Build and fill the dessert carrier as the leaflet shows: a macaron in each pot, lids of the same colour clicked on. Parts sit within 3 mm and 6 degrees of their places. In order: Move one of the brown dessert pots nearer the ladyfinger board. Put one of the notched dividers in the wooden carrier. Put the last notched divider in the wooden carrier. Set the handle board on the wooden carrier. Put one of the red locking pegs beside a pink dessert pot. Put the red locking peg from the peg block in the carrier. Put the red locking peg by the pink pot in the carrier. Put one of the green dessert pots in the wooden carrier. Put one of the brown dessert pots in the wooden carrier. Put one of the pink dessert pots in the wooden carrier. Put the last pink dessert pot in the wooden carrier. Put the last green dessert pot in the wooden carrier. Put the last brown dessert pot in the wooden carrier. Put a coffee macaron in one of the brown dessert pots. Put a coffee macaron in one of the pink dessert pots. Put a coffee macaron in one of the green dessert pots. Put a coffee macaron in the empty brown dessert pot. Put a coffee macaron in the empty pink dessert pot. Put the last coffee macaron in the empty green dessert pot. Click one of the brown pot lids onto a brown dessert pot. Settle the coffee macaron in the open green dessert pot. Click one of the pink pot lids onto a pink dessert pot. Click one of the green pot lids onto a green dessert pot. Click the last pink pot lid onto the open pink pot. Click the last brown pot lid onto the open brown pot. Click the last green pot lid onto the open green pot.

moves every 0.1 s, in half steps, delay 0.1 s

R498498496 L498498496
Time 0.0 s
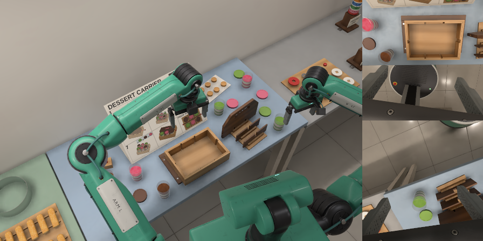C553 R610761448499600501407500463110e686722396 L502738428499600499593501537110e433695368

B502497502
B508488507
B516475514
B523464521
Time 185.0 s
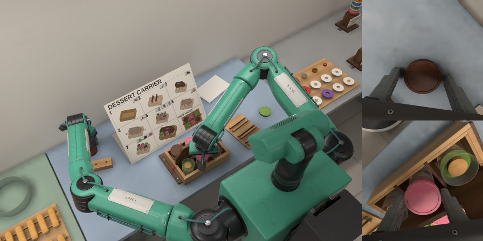C553 R515797428498597525400499493058e576720482 L390820447500600500546500589073e422743362

R502502504487500499500
R503504501476500499500
R503506501469500498500
R503506501469500498500
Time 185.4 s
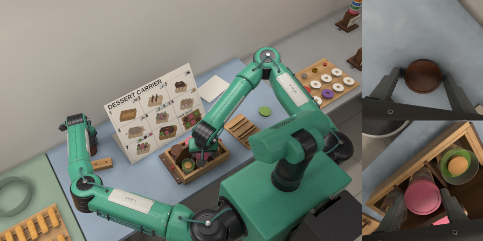C553 R515798429499599513400500493058e582725486 L390820447500600500546500589073e422743362

R502510499480500499500
R503514497
R503516497
R503520497
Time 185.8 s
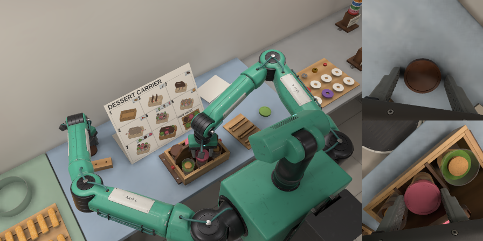C553 R515799429499600501400500493058e585729488 L390820447500600500546500589073e422743362

R503522497
R504516498
R504502498
R504488498
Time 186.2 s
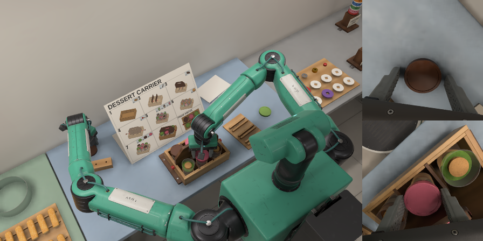C553 R515800429499600501400499494058e585730488 L390820447500600500546500589073e422744362

R504474498
R504466498e501478497
R504478498e502486499
Re503494501
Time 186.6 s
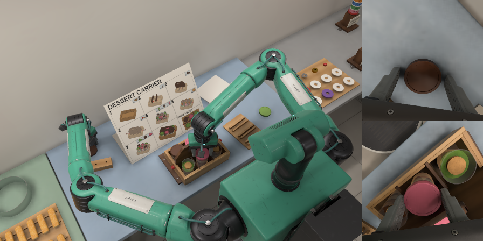C553 R515795429499600501400500493058e585726488 L390820447500600500546500589073e422743362

R502498499
hold
hold
R504510498
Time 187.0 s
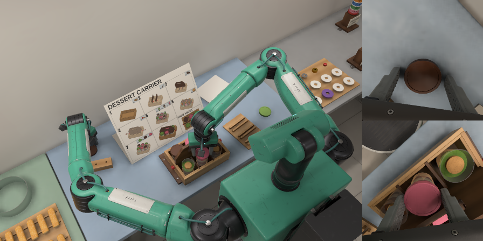C553 R515795429500600501400500493058e585726488 L390820447500600500546500589073e422743362

R504520498501500502500
R502524499
R502518499501500502500
R502510499
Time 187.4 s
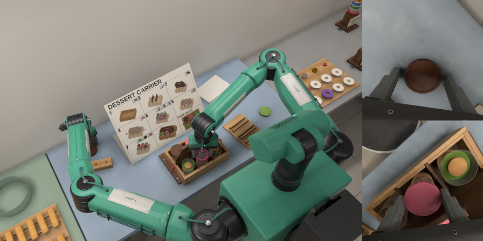C553 R515800429499600501400499493058e585729488 L390820447500600500546500589073e422743362

hold
hold
hold
R502502499500500500510 L502498499500500500474
R504502498501500502503
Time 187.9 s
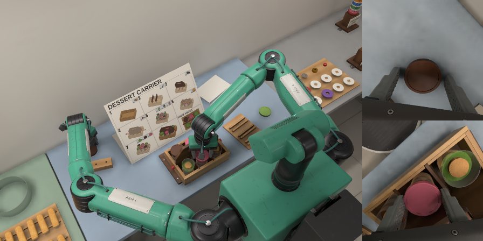C553 R515800429499600501400499493064e585729488 L390820447500600500546500589069e422743362

hold
R503498501
R503486501500500500500 L504484498
R502468499 L502464499
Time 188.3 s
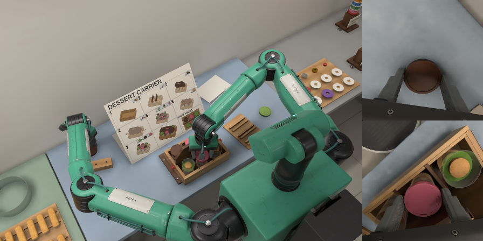C553 R515800429498600501400498493061e585728488 L390819447500600500546500589058e422743362

R508452488 L502434499
R521444472 L504406498
R532446461 L506386498
R536452457 L507376497
